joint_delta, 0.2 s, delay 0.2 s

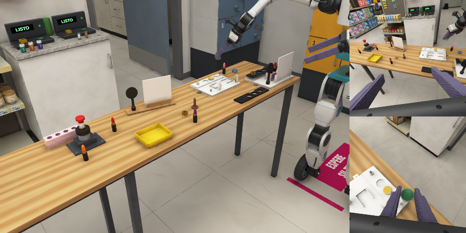R joints 17 100 -39 99 -123 53 78, 417 -677 945, 34 -48 -81, -81 -58 1, 34. L joints 64 23 -46 93 78 -63 165, 574 -57 1130, 32 -80 -50, -93 -37 0, 128. Torso joints 404. Base. Camera 1714 448 1531, -55 -66 -51, -75 66 -4

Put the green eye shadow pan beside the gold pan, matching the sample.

R479525439472552307335495 B500500500
